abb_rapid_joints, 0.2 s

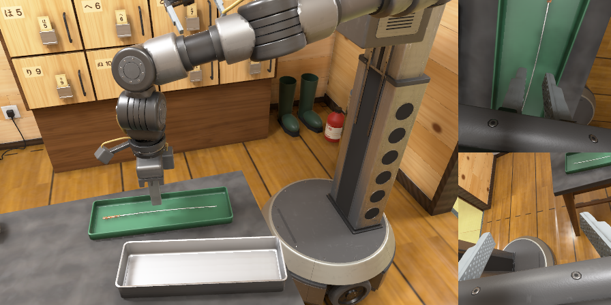R joints 83 31 -69 102 -64 27 -101, 481 -26 293, -24 75 -62, 97 13 -21, 110. L joints 86 18 -113 37 -72 17 -75, 669 334 57, 0 0 -100, -12 -99 0, 22. Torso joints 752. Camera 677 951 627, -21 -77 -61, -96 27 0
T_ROB_R: MoveAbsJ [82.7,31.0,-68.6,102.2,-63.8,26.5,-101.3], vmax, fine, tool0;
T_ROB_R: g_MoveTo 110.0;
T_ROB_L: MoveAbsJ [86.0,18.1,-112.8,36.7,-71.9,16.9,-74.6], vmax, fine, tool0;
T_ROB_L: g_MoveTo 22.0;
Set_torso [751.8];

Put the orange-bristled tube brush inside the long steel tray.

T_ROB_L: MoveAbsJ [85.6,17.8,-113.0,36.1,-71.5,17.1,-74.7], vmax, fine, tool0;
